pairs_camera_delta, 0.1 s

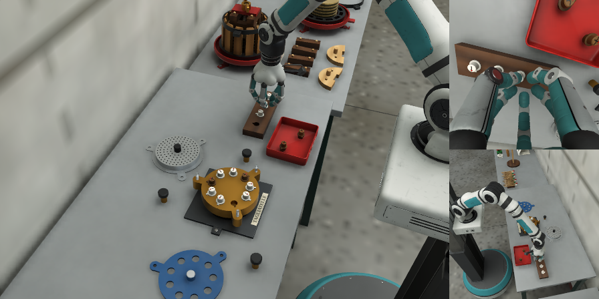R 138 -162 1488, -1 72 69, -86 35 -38, 23, tips 0 -19 146, 19 -6 146, 12 16 146, -12 16 146, -19 -6 146. Base. Camera 1010, 2 -72 -69

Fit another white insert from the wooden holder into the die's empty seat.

position x=-14 y=+2 z=+16 rotation rx=+0.1 ry=+2.6 rz=+3.1 grip=-1 thumb thumb_x=+0 thumb_y=+1 thumb_z=+0 index index_x=+0 index_y=+0 index_z=+0 middle middle_x=+0 middle_y=+0 middle_z=+0 ring ring_x=+0 ring_y=+0 ring_z=+0 little little_x=+1 little_y=+0 little_z=+0 | base forward=+0 left=+0 turn_left=+0.0
